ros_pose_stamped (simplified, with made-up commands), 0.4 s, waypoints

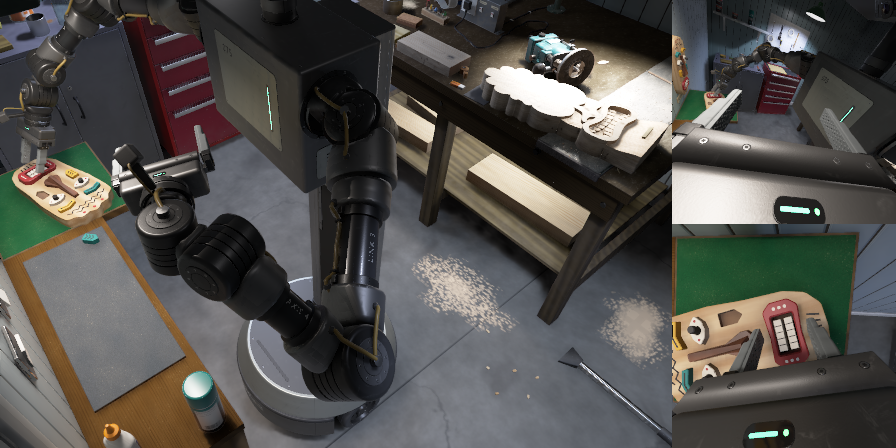R 520 -640 68, 48 14 -86, 28 -96 0, 61. L 359 131 549, -35 -94 -7, -93 34 12, 110. Base. Camera 534 790 1056, -42 -53 -74, -79 61 0
right_pose: {position: {x: 0.5196, y: -0.6402, z: 0.0685}, orientation: {x: -0.955, y: -0.138, z: -0.259, w: 0.037}}
right_gripper: {position: 0.0606}
left_pose: {position: {x: 0.3594, y: 0.1309, z: 0.5488}, orientation: {x: 0.453, y: -0.573, z: 0.354, w: 0.583}}
left_gripper: {position: 0.1100}
base: {forward: 0.0000, left: 0.0000, turn_left: 0.000}

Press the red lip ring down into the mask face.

right_pose: {position: {x: 0.5205, y: -0.6411, z: 0.0829}, orientation: {x: -0.965, y: -0.007, z: -0.261, w: 0.002}}
right_gripper: {position: 0.0696}
left_pose: {position: {x: 0.3593, y: 0.1307, z: 0.5491}, orientation: {x: 0.454, y: -0.573, z: 0.354, w: 0.583}}
base: {forward: -0.0001, left: 0.0000, turn_left: -0.001}
